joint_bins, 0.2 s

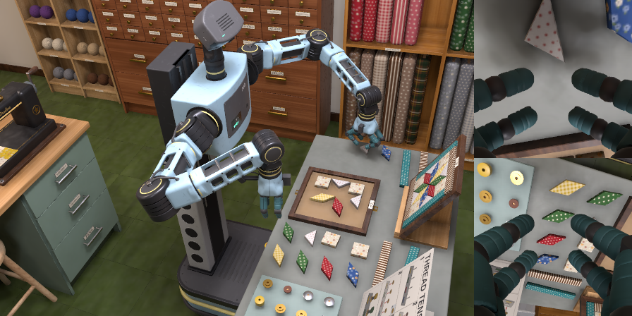R joints 126 86 -105 126 -76 105 116, 350 -336 263, 0 0 -100, -27 96 0, 30, tips 19 -23 131, 19 23 131, -19 23 131, -19 -23 131. L joints 87 51 -104 93 -93 74 26, 499 257 50, 0 -1 -100, 96 -27 0, 26, tips 19 21 109, 19 -21 109, -19 -21 109, -19 21 109. Torso joints 647. Base. Camera 704 -1212 1250, -35 68 -64, 92 38 -10

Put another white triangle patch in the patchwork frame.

128 128 128 128 128 128 128 69 128 128 128 128 128 128 128 128 128 128 128 128 130 131 122 120 132 123 142 59 128 128 128 128 128 128 128 128 128 128 128 128 128 128 128 128
